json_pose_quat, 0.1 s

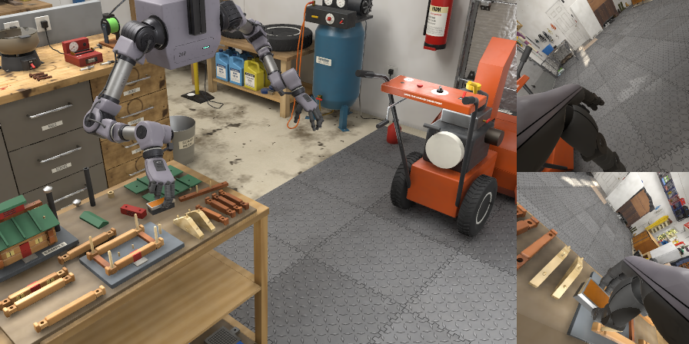R 454 -488 860, -4 -26 -97, 99 -14 0, 30, tips 14 25 124, 23 70 125, 5 70 125, -12 41 57, -27 39 53. L 303 444 774, 0 0 -100, -100 0 0, 96, tips 15 12 123, 26 -105 124, 5 -106 125, -16 -106 122, -40 -102 103. Base. Camera 1642 -1295 1755, -60 63 -49, 73 68 -1
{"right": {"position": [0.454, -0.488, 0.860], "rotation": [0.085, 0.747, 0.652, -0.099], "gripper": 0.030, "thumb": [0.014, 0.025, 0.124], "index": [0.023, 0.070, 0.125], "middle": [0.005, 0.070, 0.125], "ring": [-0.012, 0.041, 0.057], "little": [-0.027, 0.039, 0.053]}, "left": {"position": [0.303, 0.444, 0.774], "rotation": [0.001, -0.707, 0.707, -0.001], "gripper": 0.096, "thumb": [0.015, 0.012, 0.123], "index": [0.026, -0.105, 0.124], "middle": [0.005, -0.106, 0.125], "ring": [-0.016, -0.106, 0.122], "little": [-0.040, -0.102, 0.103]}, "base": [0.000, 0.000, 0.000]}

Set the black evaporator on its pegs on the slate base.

{"right": {"position": [0.473, -0.531, 0.875], "rotation": [0.088, 0.731, 0.669, -0.097], "gripper": 0.015, "thumb": [0.019, 0.062, 0.108], "index": [0.021, 0.051, 0.120], "middle": [0.005, 0.052, 0.118], "ring": [-0.012, 0.042, 0.057], "little": [-0.027, 0.039, 0.052]}, "left": {"position": [0.303, 0.443, 0.774]}}
